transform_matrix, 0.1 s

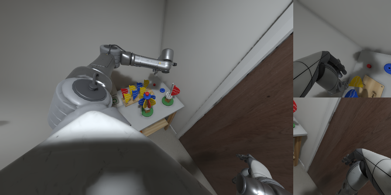R 409 -264 1020, 0 0 -100, 100 0 0, 104, tips 9 -10 133, 25 112 135, 7 113 135, -11 113 131. L 649 464 1054, -25 19 -95, -66 -75 2, 18, tips 16 -34 134, 26 -68 135, 7 -68 135, -11 -43 71. Base. Head 43 54. Camera 108 51 1603, 43 40 -81, 69 -73 0
right matrix: 0.000 1.000 -0.002 0.409 1.000 0.000 0.000 -0.264 0.000 -0.002 -1.000 1.020; gripper: 0.104; thumb: 0.009 -0.010 0.133; index: 0.025 0.112 0.135; middle: 0.007 0.113 0.135; ring: -0.011 0.113 0.131
left matrix: 0.707 -0.660 -0.255 0.649 -0.631 -0.751 0.194 0.464 -0.319 0.024 -0.948 1.054; gripper: 0.018; thumb: 0.016 -0.034 0.134; index: 0.026 -0.068 0.135; middle: 0.007 -0.068 0.135; ring: -0.011 -0.043 0.071
base: 0.000 0.000 0.000
head: 0.757 0.939

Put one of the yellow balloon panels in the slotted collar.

right matrix: 0.000 1.000 -0.002 0.409 1.000 0.000 -0.002 -0.264 -0.002 -0.002 -1.000 1.020
left matrix: 0.793 -0.526 -0.308 0.641 -0.498 -0.850 0.170 0.517 -0.351 0.019 -0.936 1.022; thumb: 0.016 -0.033 0.134; middle: 0.007 -0.067 0.135; ring: -0.011 -0.044 0.070
